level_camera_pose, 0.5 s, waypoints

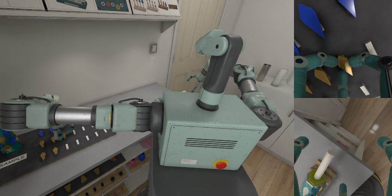R 439 523 1044, -23 93 30, 57 38 -73, 139, tips 0 -77 147, 67 39 146, -67 38 146. L -465 641 554, 0 100 0, 83 0 56, 23, tips 0 20 133, 17 -9 133, -16 -10 133. Base. Camera 659, 3 54 84, 100 -5 0
R610631511477593530557538427139t500500500i500500500m500500500 L384660388500600500583500556023t500500500i500500500m500500500 B500500500

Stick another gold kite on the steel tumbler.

R610631511477593530556538427139 L384660388500600500583500556005t500496498i493504496m506504496
